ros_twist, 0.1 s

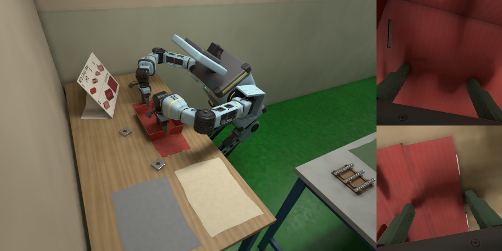R 516 -235 823, 0 6 -100, 2 -100 -6, 80. L 511 54 815, 0 0 -100, 2 -100 0, 91. Base. Camera 878 1029 1688, -38 -68 -63, -89 45 6

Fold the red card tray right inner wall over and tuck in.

right_twist: {linear: {x: -0.003, y: 0.001, z: -0.010}, angular: {x: 0.00, y: 0.00, z: 0.00}}
right_gripper: {position: 0.080}
left_twist: {linear: {x: 0.000, y: 0.000, z: 0.000}, angular: {x: 0.00, y: 0.00, z: 0.00}}
left_gripper: {position: 0.092}
cmd_vel: {linear: {x: 0.000, y: 0.000}, angular: {z: 0.00}}
